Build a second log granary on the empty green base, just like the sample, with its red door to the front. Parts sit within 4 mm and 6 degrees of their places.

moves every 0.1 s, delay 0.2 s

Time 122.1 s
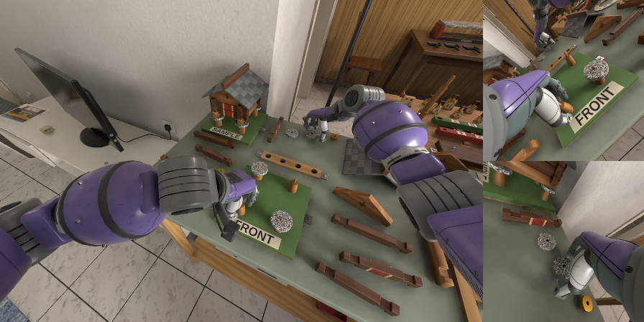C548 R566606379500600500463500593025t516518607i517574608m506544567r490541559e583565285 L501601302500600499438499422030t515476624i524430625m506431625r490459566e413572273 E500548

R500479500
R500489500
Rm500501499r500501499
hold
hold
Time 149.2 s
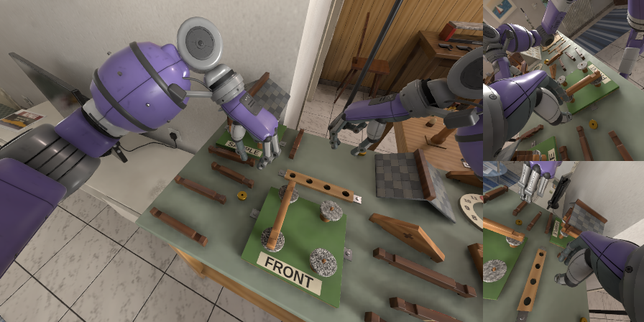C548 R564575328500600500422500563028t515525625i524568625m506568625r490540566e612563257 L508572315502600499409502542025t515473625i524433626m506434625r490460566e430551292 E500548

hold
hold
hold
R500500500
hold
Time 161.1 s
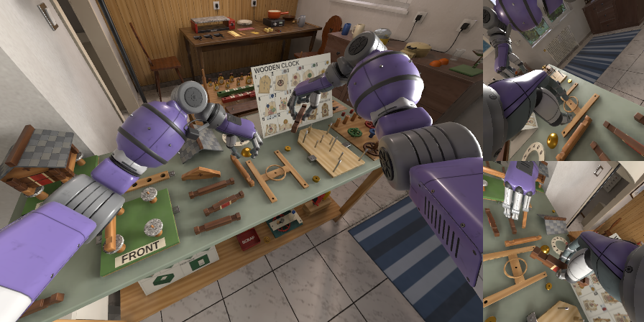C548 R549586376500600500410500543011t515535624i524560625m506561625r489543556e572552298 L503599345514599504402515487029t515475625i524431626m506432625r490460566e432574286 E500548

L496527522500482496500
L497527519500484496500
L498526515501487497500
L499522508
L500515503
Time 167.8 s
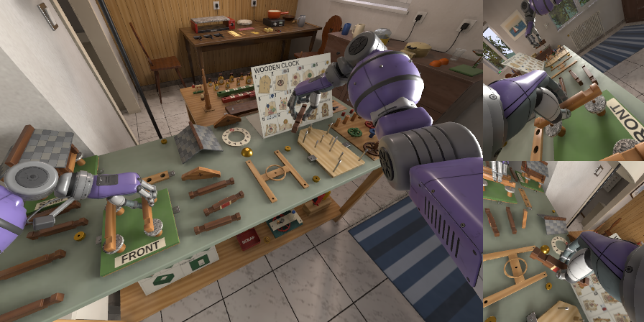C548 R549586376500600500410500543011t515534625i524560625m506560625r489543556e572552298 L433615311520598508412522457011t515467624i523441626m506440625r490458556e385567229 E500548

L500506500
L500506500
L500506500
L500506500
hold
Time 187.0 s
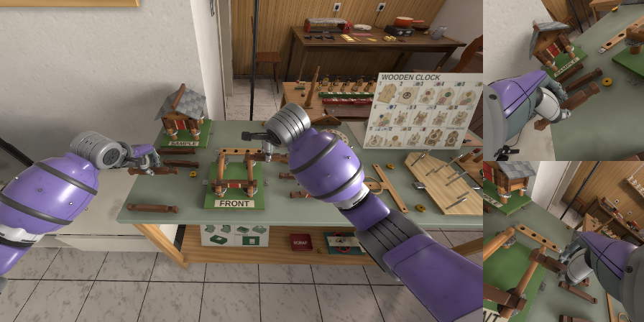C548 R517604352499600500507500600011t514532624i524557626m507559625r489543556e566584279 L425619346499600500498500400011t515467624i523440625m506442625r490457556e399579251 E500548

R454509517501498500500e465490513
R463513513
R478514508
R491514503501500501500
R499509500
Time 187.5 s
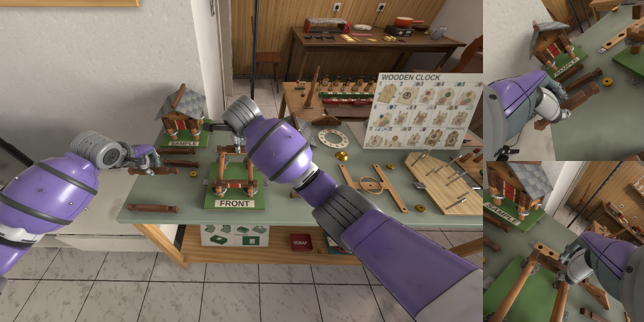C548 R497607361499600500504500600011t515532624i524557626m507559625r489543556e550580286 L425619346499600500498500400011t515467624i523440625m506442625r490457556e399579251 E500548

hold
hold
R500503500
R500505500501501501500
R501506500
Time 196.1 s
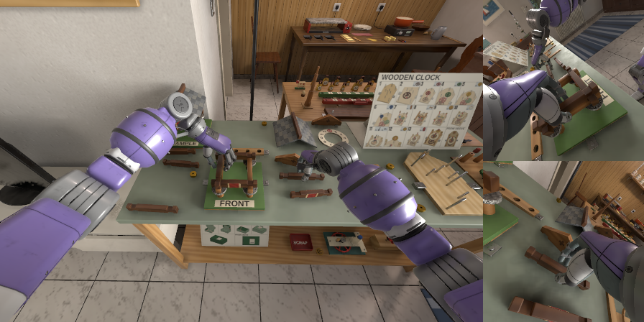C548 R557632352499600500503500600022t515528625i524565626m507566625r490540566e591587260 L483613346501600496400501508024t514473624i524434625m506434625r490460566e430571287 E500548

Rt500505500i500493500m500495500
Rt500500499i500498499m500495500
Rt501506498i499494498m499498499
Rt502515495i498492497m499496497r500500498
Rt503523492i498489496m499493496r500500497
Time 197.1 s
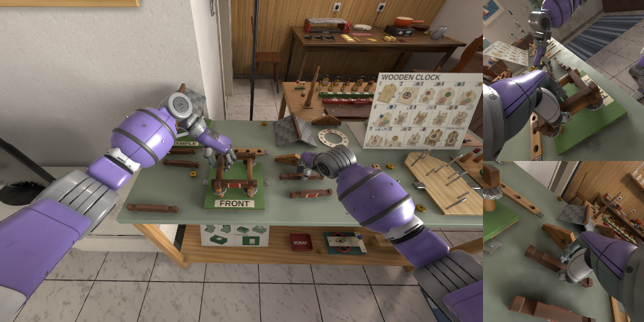C548 R557634352499600500503500600011t514534624i524559626m507560625r490540561e590588259 L483613346501600496400501508024t515473624i524434625m506434625r490460566e430571287 E500548

R500485500r500501497
R500473500
R500468500
R500473500r500501498
R500482501
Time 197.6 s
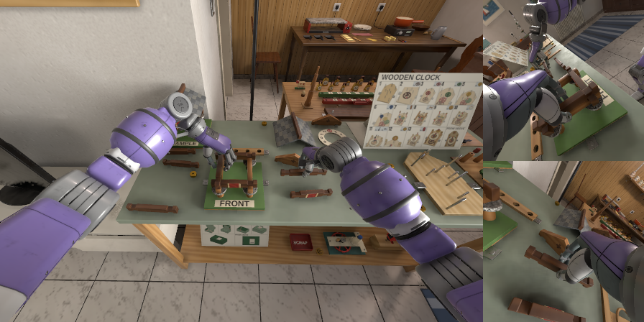C548 R557624352499600501503499600011t514534624i524559626m507560625r490541558e592586261 L483613346501600496400501508024t514473624i524434625m506434625r490460566e430571287 E500548

R500491500
R500498500
hold
hold
R497496500500498500500 L500490500
R493491499500495500500 L500481500
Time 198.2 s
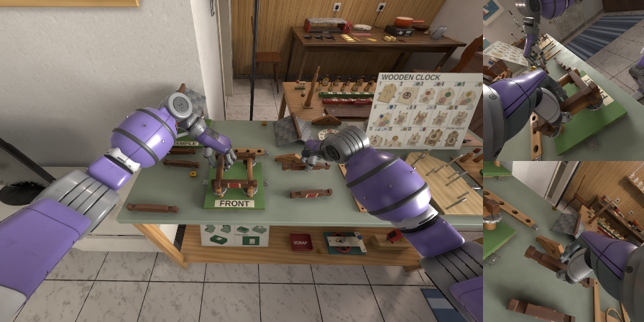C548 R557619352499600500503500600010t514534624i524559626m507560625r490542556e593585262 L483613346501600496400501508024t515473624i524434625m506434625r490460566e430571287 E500548

R488486498500489500500 L499479501
R483485498499484500500 L497484501500499500500t500502500i500498500m501498500
R480484498499481500500 L492488504500493500500
R479485498500481501500 L487491506500486500500
R478485498500481501500 L483494508500481500500
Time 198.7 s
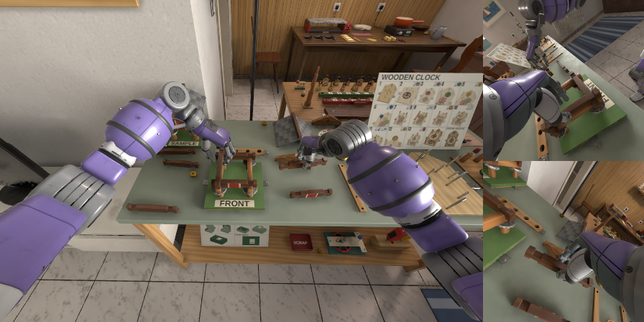C548 R551613351500600500485500599010t514534624i524559626m507560625r490542556e594582265 L482605346501600496400501507026t514474624i524433625m506433625r490460566e428569288 E500548

R479485497500481501500 L482496509500480501500
R479484497500480501500 L481497510500480501500t501500500e482500491
R479485498499480501500 L481498509501480500500e482500490
R479486498499481500500 L481499509501481500500
R478486498500481500500 L481498510501481500500
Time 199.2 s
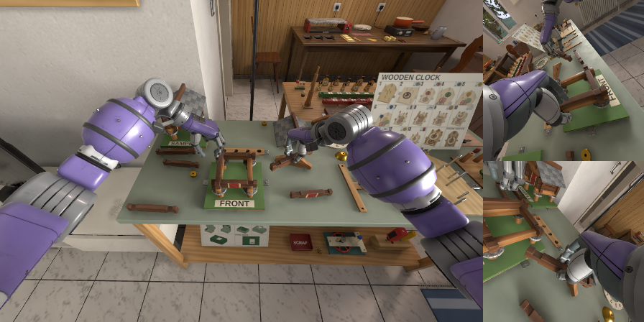C548 R541606350499600500454500589010t514534624i524559626m507560625r490542556e593579269 L474602350501600496403500476028t515475624i524432625m507432625r490460566e421569284 E500548

R478491497500481501500 L482499509500480501500
R479495498499482501500 L482498509500480501500
R479499498499481501500 L481501509501480501500
R479501498500481501500 L481505509501481501500
R479502497500481501500 L481509509501480501500
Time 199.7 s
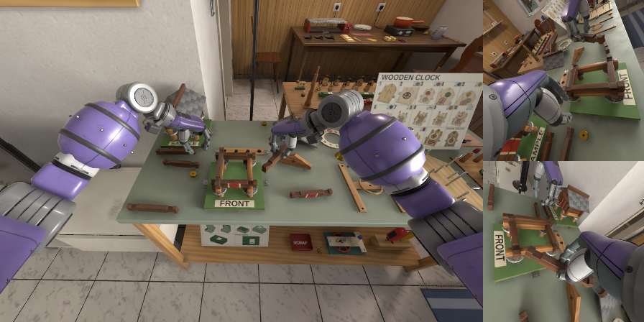C548 R530601348499600498426500567010t514534624i524559626m507560625r490542556e589575276 L464602355501600497418500443028t515475624i524432625m507432625r490460566e414570279 E500548

R479502498500481501500 L482510510501480500500
R478502498500481501500 L481512509500480500500
R479502498500481500500 L481512509500481501500
R479502497500481500500 L481513509501481501500
R479503497500482500500 L482512510501480501500
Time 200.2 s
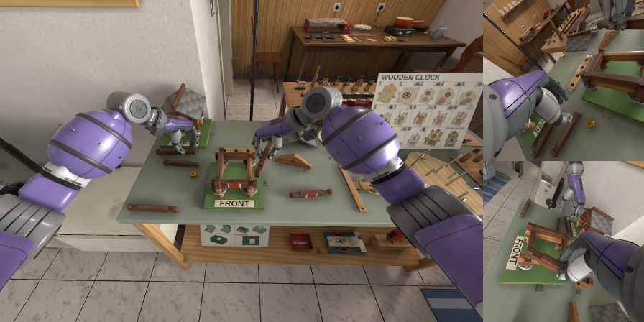C548 R517602347498600497406499534010t514534624i524559626m507560625r490542556e579573284 L453607360501600499447500415028t515475624i524432625m507432625r490460566e411573274 E500548

R482506498500484500500 L482512509501480501500
R486510499499487501500 L483512509501481501500
R492512499499493501500 L484515508500483501500
R497511500500498500500 L488517506500487501500
R500508500 L493516503501492501500
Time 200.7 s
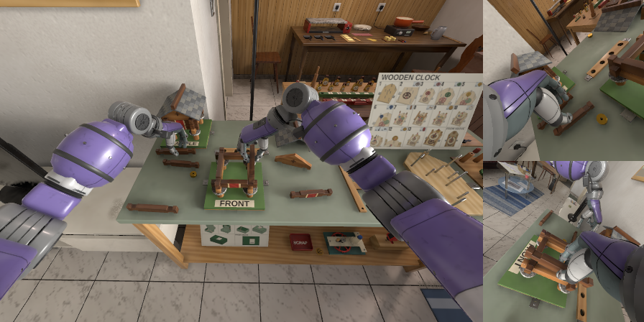C548 R509604346498600496400499507010t514534624i524559626m507560625r490542556e572572288 L444613365500600500477500403028t515475624i524432625m507432625r490460566e412575273 E500548

L497513501
L499507500500500500500
L500503500
hold
hold
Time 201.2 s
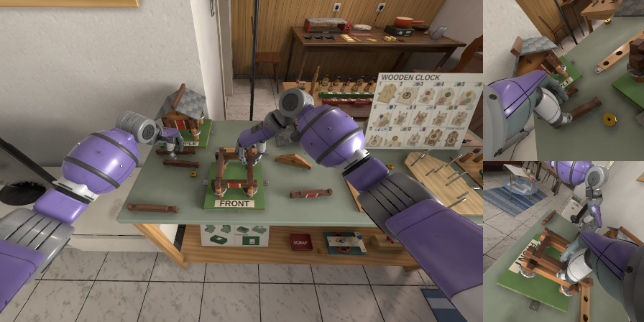C548 R508608346498600496400499505010t514534624i524559626m507560625r490542556e570573288 L440620366500600500489500401028t515475624i524432625m507432625r490460566e413578272 E500548

R500502500
R500504500500500501500
R499505500
R500505500
R500507500
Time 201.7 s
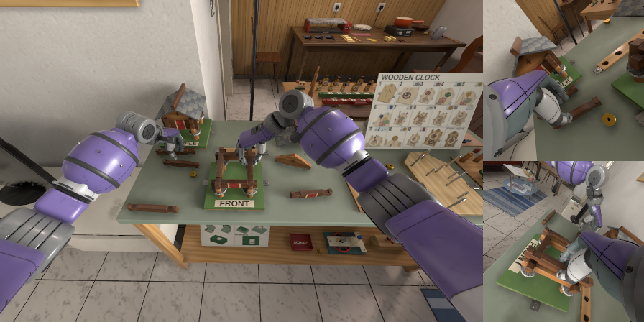C548 R508609346498600496400498505010t514534624i524559626m507560625r490542556e570573288 L440620367500600500489500401028t515475624i524432625m507432625r490460566e413578272 E500548

R500508500
R500508500
R500507500
R500504500
hold
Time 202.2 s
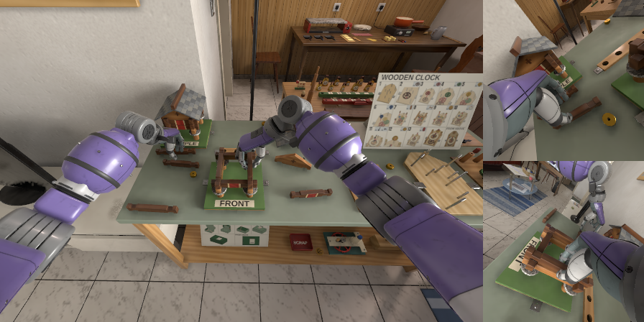C548 R508613346498600496400498505010t514534624i524559626m507560625r490542556e570575287 L440620367500600500489500401028t515475624i524432625m507432625r490460566e413578272 E500548

hold
R500501500t502511497i499493498m499495498
Rt500499500i500499500m500499500
Ri500501500m500501500
Rt500499500i500502500m500502500
Rt500499500i500502500m500502500
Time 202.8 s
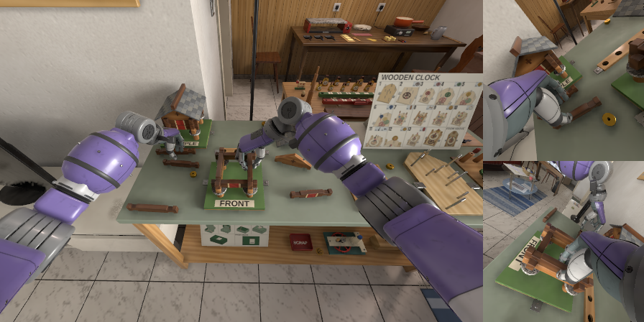C548 R508613346497600496400498505014t514532625i524560627m507561625r490542556e570575287 L440620367500600500489500401028t515475624i524432625m507432625r490460566e413578272 E500548

R500500500t500498500i499503500m500503500
Rt501495500i499507499m500505500r500499504
Rt501496500i500506499m500504500r500499505
Rt501498500i500503499r500499505
Rr500499506
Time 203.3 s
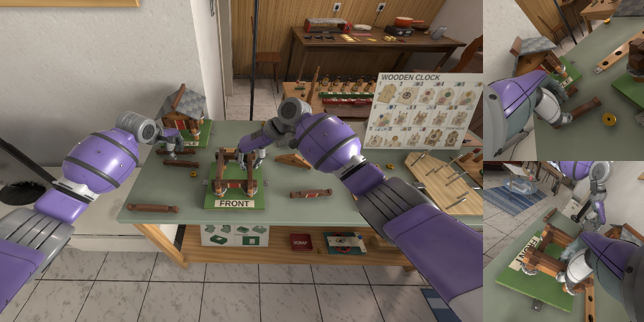C548 R508613346498600496400498505024t515527625i523566626m507566625r490541559e570575287 L440620367500600500489500401028t515475624i524432625m507432625r490460566e413578272 E500548

L500504500
L500511500
Rr500500501 L500517500
Rr500500501 L500519501
L500519501
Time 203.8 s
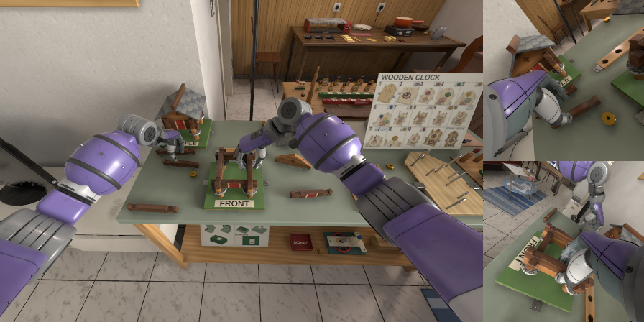C548 R508613346498600496400498505024t515527625i523567625m507567625r490540565e570575287 L440624367500600500489500401028t515475624i524432625m507432625r490460566e414579272 E500548

L500518500
L500516500t500495500i500503500m500504500
L500513500
L500509500t500495500i500504500m500504500
Lt500496500i500504500m500504500
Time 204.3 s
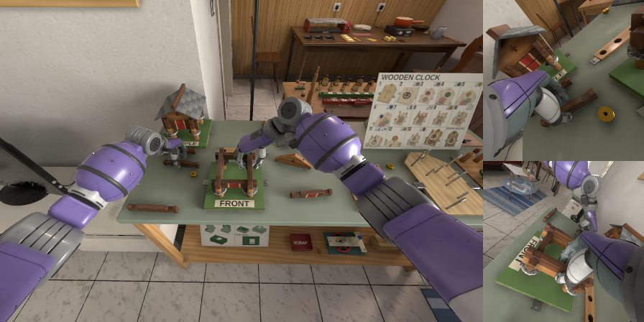C548 R508613346498600496400498505024t515527625i523567625m507567625r490540566e570575287 L440632367500600500489500401024t515472624i524434625m507434625r490460566e416581271 E500548

Lt500496500m500504500
Lt500496500i500504500m500504500
Lt500498500i500504500m500504500
Lt500501500i500504500m500499500
Lt500492498i499502499m499502499
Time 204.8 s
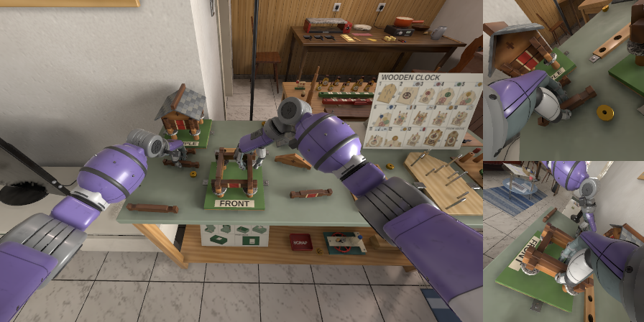C548 R508613346498600496400498505024t515527625i523567625m507567625r490540566e570575287 L440634367500600500489500401014t515468625i524439625m507439625r490460566e417581271 E500548

Lt501484495i499504498m499505497r500500497
Lt502478492i498507497m499509496
Lt502481493r500500497
L500498500i499509497m500510496r500500497
L500495500
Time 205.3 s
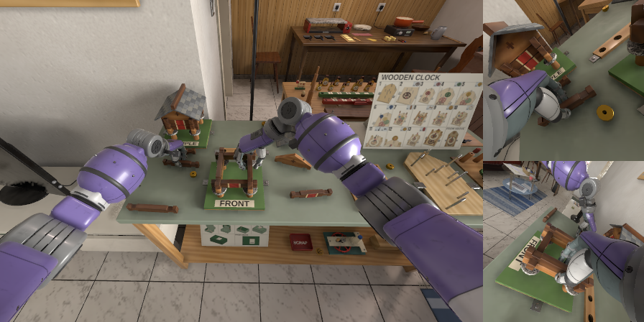C548 R508613346498600496400498505024t515527625i523567625m507567625r490540566e570575287 L440634367500600500489500401011t515465624i523439625m506439625r490460563e417581271 E500548

L500485500r500500497
L500473500
L499468500i498509497r500499497
L499472500
L500482500e493492503
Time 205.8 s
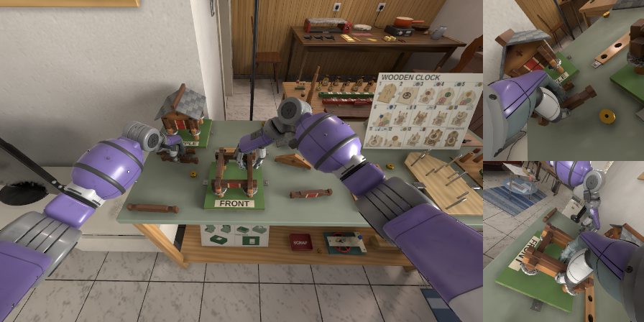C548 R508613346497600496400498505024t515527625i523567625m507567625r490540566e570575287 L440624367500600500489500401011t515465624i524439625m507439625r490459558e415579272 E500548

Lr500499499
L500498500
hold
Lr500499499
hold
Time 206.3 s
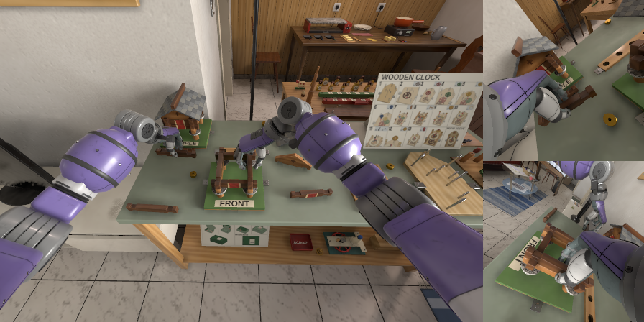C548 R508613346498600496400498505024t515527625i523567625m507567625r490540566e570575287 L440619367500600500489500401011t515465624i524439625m507439625r490458557e413577272 E500548

R500498500 L501499500
R500490500 L505494499
R500481500 L512488498
R503481500 L523479497501499500500
R507485499 L533473496501498500500
R520488497500504500500 L539470495500498500500
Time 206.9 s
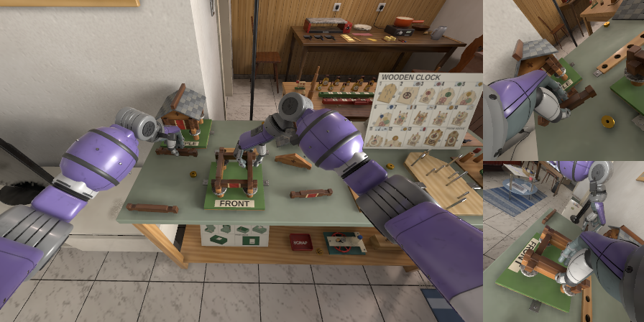C548 R508608346498600496400498505024t515527625i523567625m507567625r490540566e571573288 L444615366500600500489500401011t515465624i524439625m507439625r490457556e414576273 E500548

R533491495501508500500 L540470495500498500500
R544496494501511499500 L541471495500498500500
R547499493500512499500e538500478 L542475495501498500500
R549500493500512499500 L544485495501498500500
R550499492500511499500 L547494495500498500500
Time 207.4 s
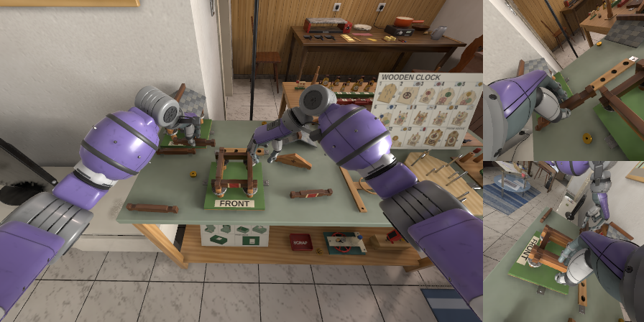C548 R521603344498600498401498515024t515527625i523567625m507567625r490540566e581573283 L462601364500600501493501400011t515465624i524439625m507439625r490457556e421576279 E500548

R550500492500511499500 L549501494500497500500
R550500493501512499500 L547504494501497500500
R550500493501512499500 L541509495501498500500
R548500493501511499500 L531512496
R537500494500508500500 L517513498
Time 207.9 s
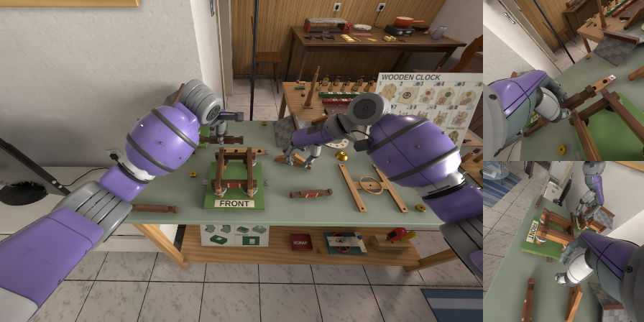C548 R547603340499600499407499536024t515527625i523567625m507567625r490540566e600572269 L487598362500600503498503400011t515465624i524439625m507439625r490457556e436577285 E500548

R524500496500506500500 L506512499
R512500499 L500507500
hold
hold
hold
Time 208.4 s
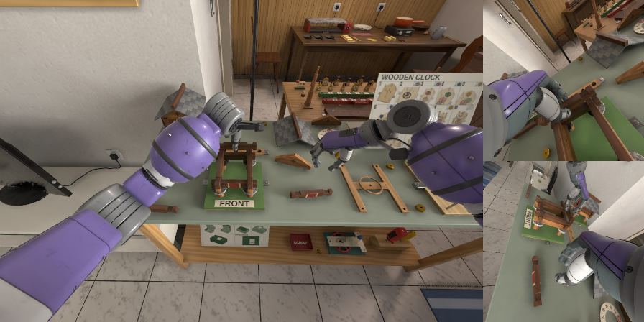C548 R564603338499600500413499549024t515527625i523567625m507567625r490540566e609569260 L495604361500600503498503400011t515465624i524439625m507439625r490457556e443579285 E500548

L500502500
L500505500500499500500e498499500
L500506500
L500506500
L500507500
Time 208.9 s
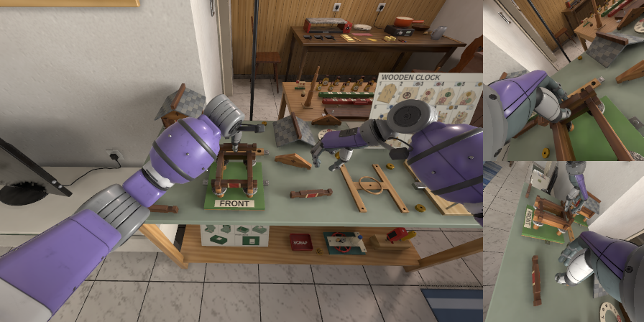C548 R564603338500600500413500549024t515527625i523567625m507567625r490540566e609569260 L495605361500600503499503400011t515465624i524439625m507439625r490457556e443579285 E500548

L500508500
L500508500
L500507500
L500504500
hold
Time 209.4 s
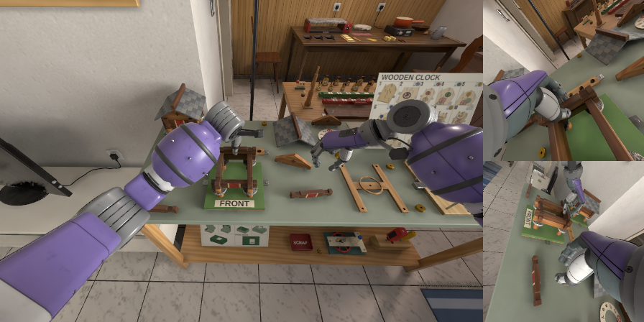C548 R564603338500600500413500549024t515527625i523567625m507567625r490540566e608569260 L495610361500600503499503400011t515465624i524439625m507439625r490457556e442580284 E500548

hold
Lt501491497i499505498m499505498
Lt500501500i500501500m500501500
Li500499500m500499500
Lt500501500i500498500m500498500
Lt500501500i500497500m500497500
Lt500502500i500497500m500497500
Lt500503500i500497500m500497500
Lt500504500i500499500r500501503
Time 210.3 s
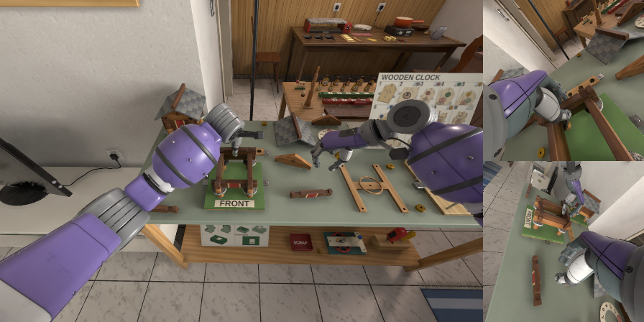C548 R564603338500600500413500549024t515527625i523567625m507567625r490540566e608569260 L495610361500600503499503400017t515468624i524437625m507437625r490457556e442580284 E500548

Li500499500r500502506
Lm500499500r500503507
R500501499500502500500t500498500i501502500m500502500 L500495500r500501506
R500502499500505500500 L500485500r500500504
R499504498500509500500 L499479499
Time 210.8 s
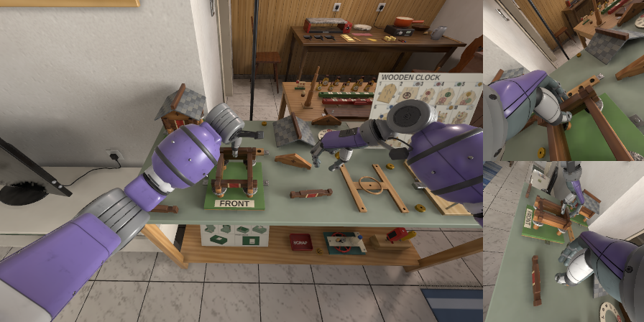C548 R564603338500600500413500549025t515527625i523567625m507567625r490540566e608569260 L495610361500600503499503400023t515472624i524434625m507434625r490460562e442580283 E500548

R498506497500514500500 L497481498
R499508497500517500500 L489487493t500503500i500498500m500498500r500500501
R498508497500518500500 L477489486500501500500
R498507497500519500500 L466491479t500502500
R498507497500519500500 L460494475499501500500
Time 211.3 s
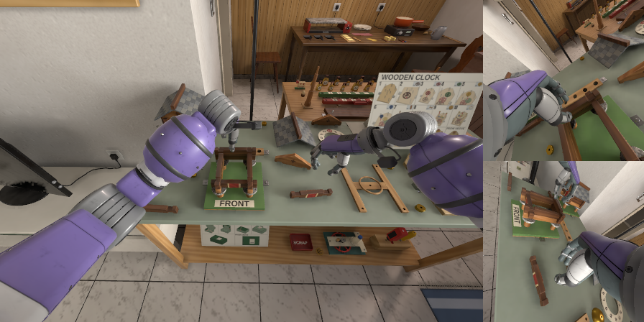C548 R564606337500600500426500568028t515525625i524569625m507569625r490540566e610570256 L492601358500600503499503400026t515473624i524433625m507433625r490459566e440579285 E500548

R498508497500519500500 L456496472e457503478
R498508497500518500500 L456498472
R498508497500519500500 L455499472499501500500
R498508497500518500500 L457502473498501500500
R498509496500518500500 L457508474
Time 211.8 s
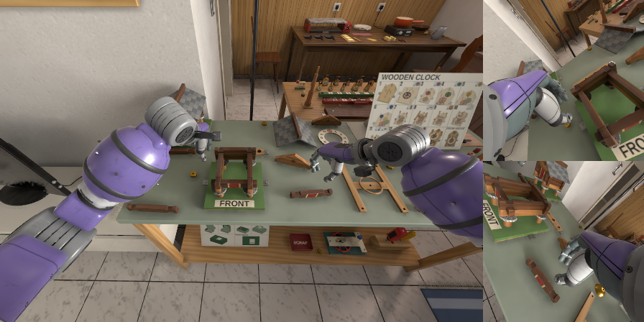C548 R563610335500600500454500589028t515525625i524569625m507569625r490540566e611573251 L471598344500600503498503400028t515475624i524432625m507432625r490459566e420581274 E500548

R498508497500518500500 L458515475
R499510497500517500500 L459519474499501500500
R499513497500515499500 L460521474
R499514498500510499500 L460521475499501500500
R499515499 L458522475e467473457
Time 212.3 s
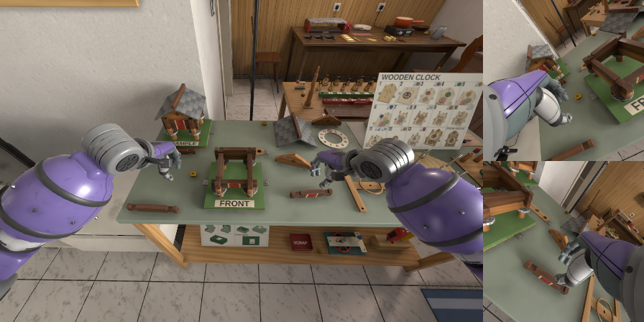C548 R562615333499600500484500599028t515525625i524569625m507569625r490540566e608579248 L449604330500600501496501400028t515475624i524432625m507432625r490459566e400579254 E500548

R500510500 L464521478
R500505500 L470523481499500500500
L480521487
L490517494
L497511499
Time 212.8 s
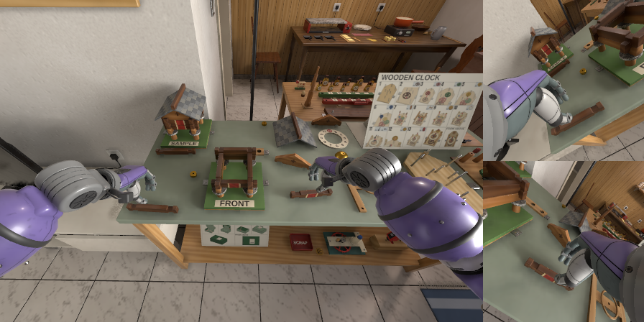C548 R562620333500600500491500600028t515525625i524569625m507569625r490540566e605582246 L429617318500600500495500400028t515475624i524432625m507432625r490459566e385566232 E500548

hold
L500501500
R500500500
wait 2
R500507500
R500514500
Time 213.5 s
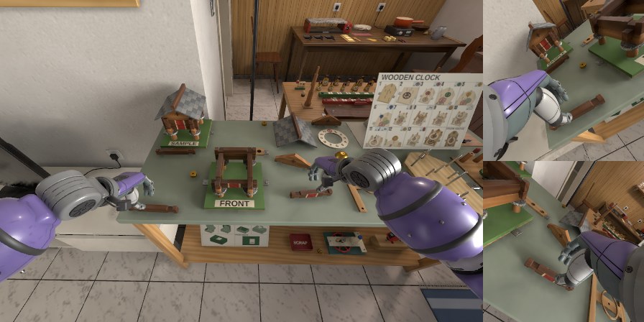C548 R562620333500600500491500600028t515525625i524569625m507569625r490540566e605582246 L429620318500600500495500400028t515475624i524432625m507432625r490459566e385567231 E500548

R500519500
R500520500
R501520499
R500517499t500504500i500497500m500497500
R500513500t500506500i500495500m500495500
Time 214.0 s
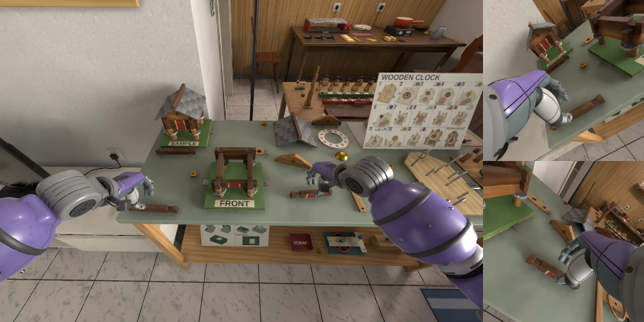C548 R562628333500600500491500600028t515525625i524569625m507569625r490540566e603585244 L429620318500600500495500400028t515475624i524432625m507432625r490459566e385567231 E500548

R500510500t500506500m500495500
R500506500t500505500i500495500m500495500
Rt500505500i500495500m500495500
Rt500505500i500495500m500495500
Rt500501500i499499500m500499500
